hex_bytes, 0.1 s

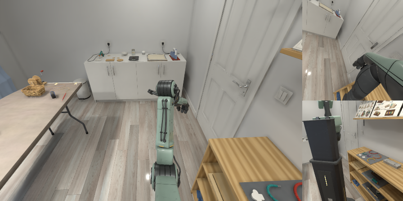R 128 505 588, 0 100 0, 66 0 75, 115, tips 19 -13 148, 27 125 149, 5 126 150, -16 126 145. Base. Head 41 35. Camera 752, 0 57 82, 100 0 0

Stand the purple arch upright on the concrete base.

8008008008008008000008008008008008008008008008008008008008B07FE7A4800800
